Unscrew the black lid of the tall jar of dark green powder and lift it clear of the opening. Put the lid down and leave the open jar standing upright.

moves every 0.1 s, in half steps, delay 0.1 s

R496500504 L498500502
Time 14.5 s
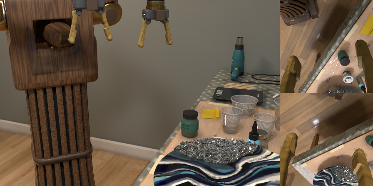C519 R465547503500600500593500536100e388495505 L516562556499600501593501536100e458460580

R504500504502504498500 L502496500500504500500
R510502506508508494500 L506494496500512500500
R524506507517520489500 L511490486500526500500
R538512510527530481500 L519486475500544500500
R554516510537544474500 L526480463498560500500
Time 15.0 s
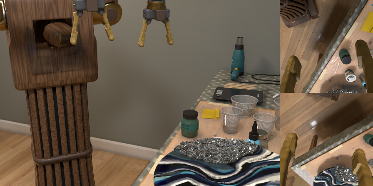C519 R467548503503600505595495531100e388497505 L517561554499600501596501529100e459460580

R568522511545552470500 L532476455498574500500
R576522511552558466500 L536472452498580498500e565508481
R580522512554562464500 L538472448498586498500e569510477
R580520512554562462500 L538472448498586498500
R582520510554564460500 L539472446498588500500
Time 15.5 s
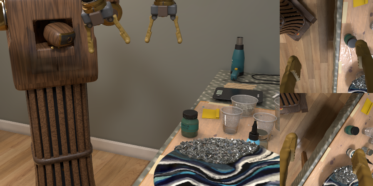C519 R481552505530591530595472489100e388507500 L524556545500600501597500478100e468458582

R582520510554564460500 L538470448500588500500
R582520508556564460500 L538470448500588500491
R582518508556564462500 L539470446498586500500
R580518506556564462500 L539472446498586500484e580532468
R580518506554564462500 L540472446498586500500e578536463
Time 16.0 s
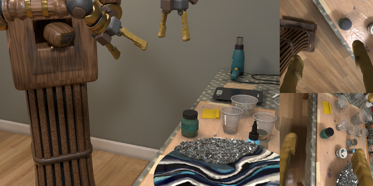C519 R497557506566565539571464439100e385520495 L532551533500600501567501426088e481459584

R580518508554564460500 L540472448498588500493
R578516508554562460500 L538472448498586500500
R576512509552560462500 L536472450498584500497
R569510513550556466500 L534474455498576500500
R561508513543550468500 L530476459498568500500
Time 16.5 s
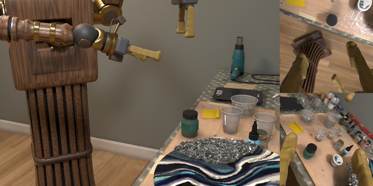C519 R512560506590535526534479408100e386530494 L539546523500600500519500402072e494463583

R547506512533540473500e557514527 L523482469500554500500
R534502512523530481500e545530520 L517486479500540500500
R520500511515518489500e528540511 L509492488500526500500
R508496510e512544503
Re502544498
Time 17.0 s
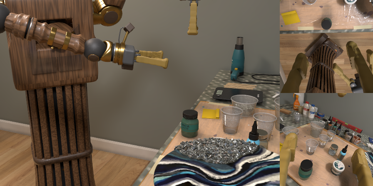C519 R522563506599516505505499400100e396525499 L544543516500600500481500402072e501467582

hold
hold
hold
hold
hold
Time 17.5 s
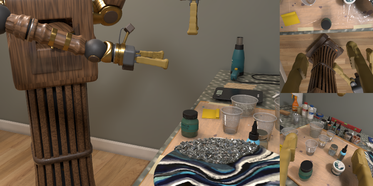C519 R522563506599516504504500400100e396526499 L544543516500600500480500402072e502467582

R497492512 L496496506
hold
hold
R497492512 L498498506
hold
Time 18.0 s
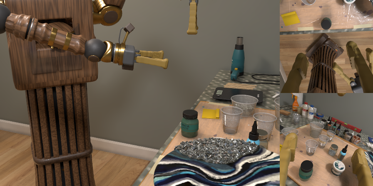C519 R522563506599516504505500400100e396526499 L544542516500600500480500402072e502467582

hold
hold
R500498510e500540498 L498502506e508530462
R500508510e500550498 L498512504e508540462
R500520510e500562498 L498524504e508552462
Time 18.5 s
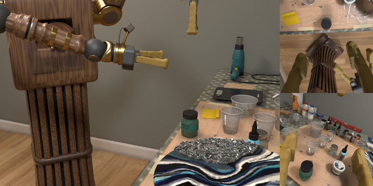C519 R522563506599516504505500400100e396526499 L544543516500600500480500402072e502467582

R498532510e498578496 L498538504e510566462
R498544510e498590496 L498550504e512576462
R498556510e498602496 L498562504e514582463
R498562510e500604496 L498566504e514584463
R500558510e500602496 L500564504e514582463
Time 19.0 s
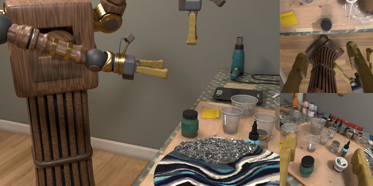C519 R522572506599516504505500400100e396533500 L544552516500600500480500402072e501474581

R500554510e500598498 L500558504e514580465
R498548510e500592498 L498552504e512578464
R498548510e498592498 L498552504e512578466
R498546510e498590498 L498550504e512578466
R498546510e498590498 L498550504e512578466
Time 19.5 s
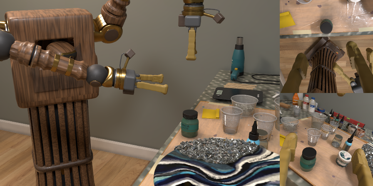C519 R522584506599516505505500400100e397545500 L544564516500600500480500402072e501486581

R498548508e498590498 L498552504e512578466
R498548508e498590498 L498552504e512578466
R498548508e500590498 L498552504e512578466
R500548510e500592498 L500552504e512578466
R500546510e500590498 L500552504e512578466
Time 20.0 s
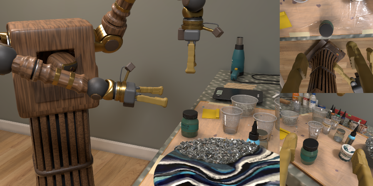C519 R522595506599516504505500400100e397556499 L544574516500600500480500402072e501496581

R500548510e500590498 L500552504e512578466
R498548510e498590498 L498554504e512578466
R498550510e498590498 L498552504e509578468
R498550508e498592496 L498554504e509578468
R498548508e498588498 L498550504e509578468
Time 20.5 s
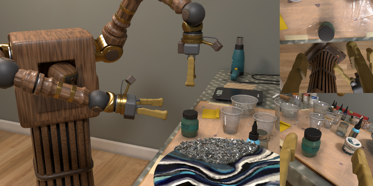C519 R522606506599516505505500400100e397567500 L544585517500600500480500402072e502507581

R498548508e498588498 L498552502e509578468
R498548508e498588498 L498552502e511578468
R498548510e498588498 L498552502e511578468
R498542508e498584498 L498546504e509576470
R498532508e498574498 L500536504e507570472
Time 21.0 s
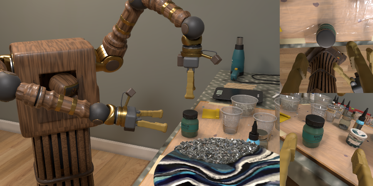C519 R522616506599516505505500400100e397578500 L544596516500600500480500402072e502518581

R498518508e498560498 L498522504e507556472
Re498550496
R500500510500500500500e500540496 Le509526470
Re500534498
hold
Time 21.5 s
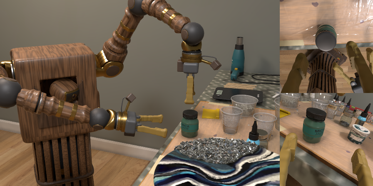C519 R522620506599516504504500400100e396583499 L544600516500600500480500402072e501524581

L500500504
R498494508
hold
L500510504
L502522504
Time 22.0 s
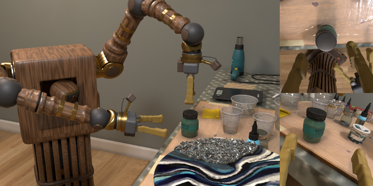C519 R522620506599516504504500400100e397583500 L544600516500600500480500402072e501525581

L502540502
L502554502
L500560502498500498500
L500558504
L500546504
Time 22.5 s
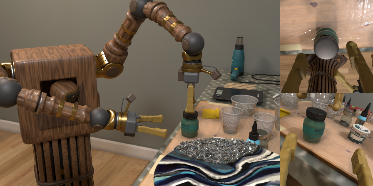C519 R522620506599516504504500400100e397583500 L545608516500600500480500402072e503527579

L500534504
hold
hold
hold
L498500504500500500488
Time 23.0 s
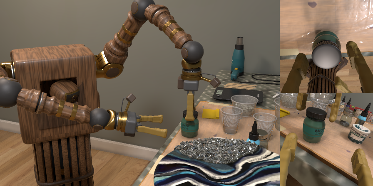C519 R522620506599516504504500400100e397583500 L545614516501600499480500402072e504528578

hold
hold
hold
L498498502500500500470
hold
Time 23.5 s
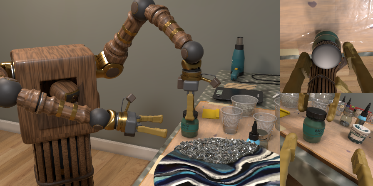C519 R522620506599516504504500400100e397583500 L545615516500600500480500402057e504528578

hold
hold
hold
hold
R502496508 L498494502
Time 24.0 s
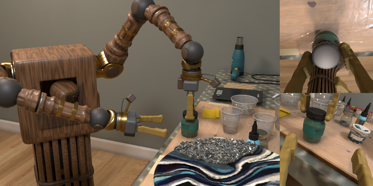C519 R522620506599516504504500400100e397583500 L545615516500600500480500402049e504528578

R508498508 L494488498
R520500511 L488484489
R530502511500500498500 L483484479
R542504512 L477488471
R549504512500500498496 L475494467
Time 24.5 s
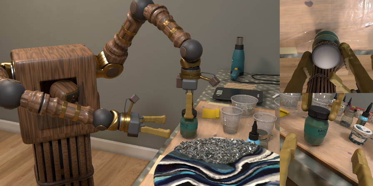C519 R524621506599516504504500400100e399585501 L543613515500600500480500402049e503528577

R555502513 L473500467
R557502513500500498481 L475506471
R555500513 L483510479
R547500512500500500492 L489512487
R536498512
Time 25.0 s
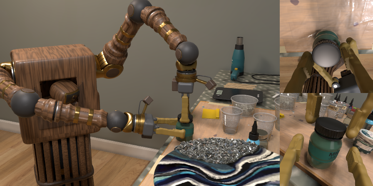C519 R537623507599515505505500400078e408595507 L539613507500600500480500402050e501530573

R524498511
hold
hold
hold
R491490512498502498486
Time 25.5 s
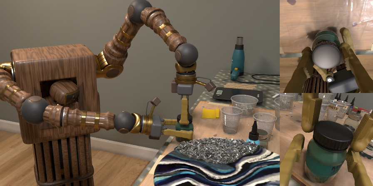C519 R543624507599515505505500400078e413604513 L539614507500600500480500402049e501531572

hold
hold
R491492514500500500500
R491492514
R491492512500500500476
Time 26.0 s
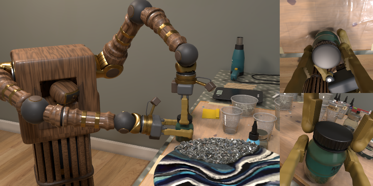C519 R543624507599515505505500400064e413603513 L539614507500600500480500402048e501531572

hold
hold
hold
hold
hold
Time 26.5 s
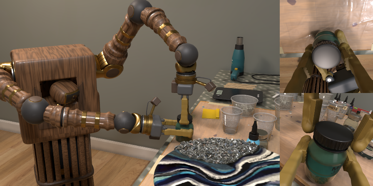C519 R543624507599515505505500400055e413604513 L539614507500600500480500402048e501531572

hold
L498498504500496500500
L498498504500476500500
L498498504500448500500e488520457
L498498504500412500500
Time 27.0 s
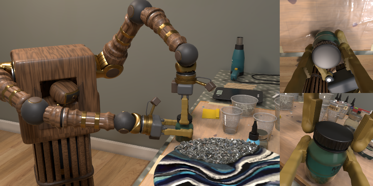C519 R542624507599515506506500400055e413604513 L538614507500600500484500401048e501531572

L500498502500382500500
L500500502500364500500
R492492510 L500498502498358500500
L498498502500358500500e461534440
L498498504500358500500
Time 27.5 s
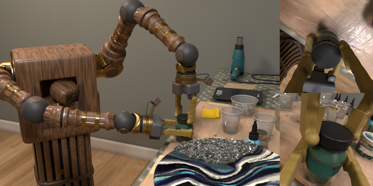C519 R543624507599515505505500400055e413604513 L539614507500600500553500415048e494530566

L498498504500358500500
L498498504500360500500
L498498504500360500500
L498498502500360500500e474546445
L498498502500358500500
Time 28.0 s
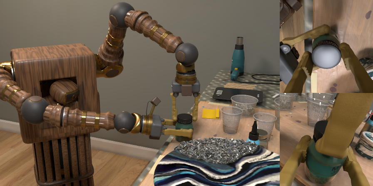C519 R543624507599515505505500400055e413604513 L539614507500600500600500505048e485532560

L498498502500358500500
L498498504500358500500
L500498504498358500500
L500498504498358500500e488552455
L500498504498358500500
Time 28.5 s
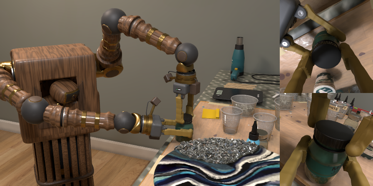C519 R543624507599515505505500400055e413604513 L538614507500600500552500586048e478537553

L498498502500360500500e500544466
L498498502500360500500
L498498502500358500500e517526481
L500498504498358500500e519522485
L500498504498358500500e519520487
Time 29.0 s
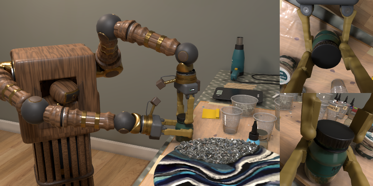C519 R543624507599515505505500400055e413604513 L538614507500600500459500591048e474541549

L500498504498358500500e521520487
L500500504500358500500e519524485
L498500504500360500500e521522487
L498500504500376500500
L498498504500396498500e519522485
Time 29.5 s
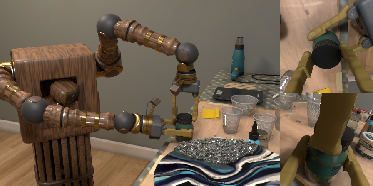C519 R543624507599515505505500400055e413604513 L538614507500600500402500518048e474541549

L498496502500424498500
L498492502500446498500e522516491
L498484502498468500500e522514493
L498474504
L500472504
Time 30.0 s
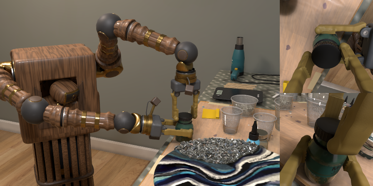C519 R543624507599515505505500400055e413604513 L538613507501600500403501474048e474541550

L500474504
hold
hold
hold
hold
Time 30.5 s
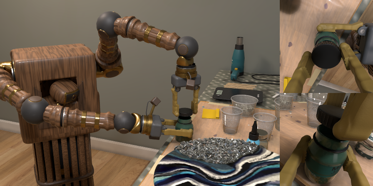C519 R543624507599515505505500400055e413604513 L539609507500600500404500471048e474539551

R491492512500500500525 L504494508
R489490512500500500533 L513488517
R481490513 L533484532
R469488515 L548484544
R451486514 L564496555
R435484513 L571512561
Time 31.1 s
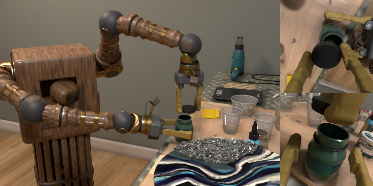C519 R541623507599515505505500400088e412602511 L543607510500600499404500472048e477538552

R423482511e442450451 L565540559
R419480510500500500500e440456453 L554564550
R419478510e440464459 L536584536e551550472
R423476511500500500500e442472463 L523592523e543556468
R436478509e447488470 L511590515
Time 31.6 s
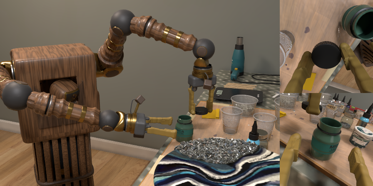C519 R528621506599515503503500400088e402586503 L555615520500600499404500472048e487539554

R452478510e457500476 L506578508500500500500
R470484509 L500560506
L500544504
L498528502
L498516502
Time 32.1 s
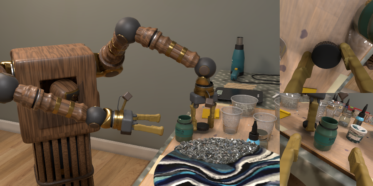C519 R519619506599515503503500400088e395579499 L557630522500600500404500471048e490544550

hold
R498496508500500500500
hold
hold
hold
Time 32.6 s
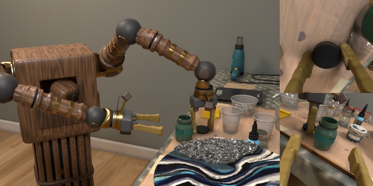C519 R519619506599515503503500400088e394579499 L556632522500600500404500472048e491545550

R500494508
hold
hold
R500492508
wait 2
R500496508
